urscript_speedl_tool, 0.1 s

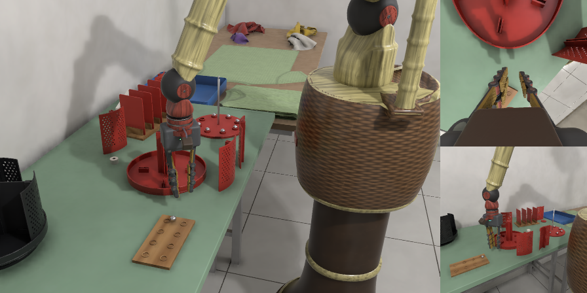R -92 633 995, 1 100 1, 95 -1 32, 28. Base. Camera 699, 0 46 89, 100 -1 0

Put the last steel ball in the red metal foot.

speedl(in_tool([-0.151, -0.095, 0.015, 0.00, 0.00, 0.00]), a=5)
rq_move(202)
set_base([0.000, 0.000, 0.00])
